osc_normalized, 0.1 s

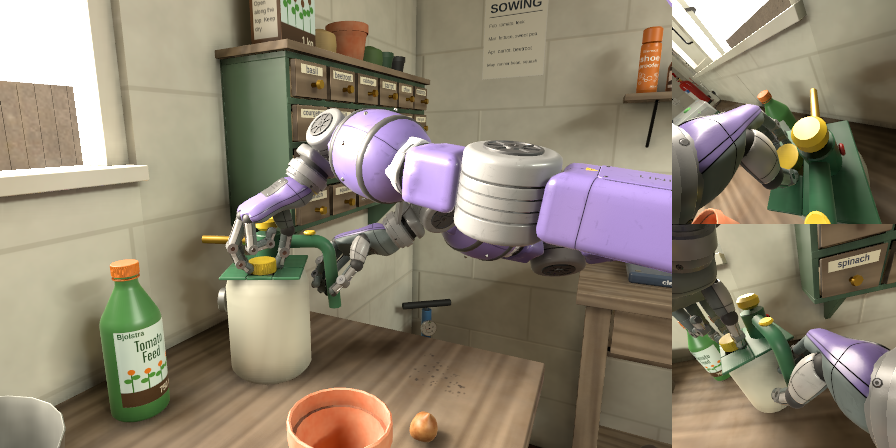R 674 78 143, 22 67 -71, 95 -32 0, 24, tips 15 27 124, 21 66 126, 4 67 125, -12 66 121. L 740 164 196, 11 0 -99, -59 -81 -7, 34, tips 16 -19 124, 24 -69 126, 6 -68 125, -10 -40 63. Camera 301 669 388, 50 -84 -20, -86 -51 -2

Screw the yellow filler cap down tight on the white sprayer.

[0.000, 0.000, 0.000, 0.000, 0.000, 0.000, 0.50, 0.000, 0.000, 0.000, 0.000, 0.000, 0.000, 0.000, 0.000, 0.000, 0.000, 0.000, 0.000, -0.006, 0.022, 0.000, -0.002, 0.000, 0.026, 0.60, 0.000, 0.000, 0.000, 0.000, 0.000, 0.000, 0.000, 0.000, 0.000, 0.000, 0.000, -0.009]
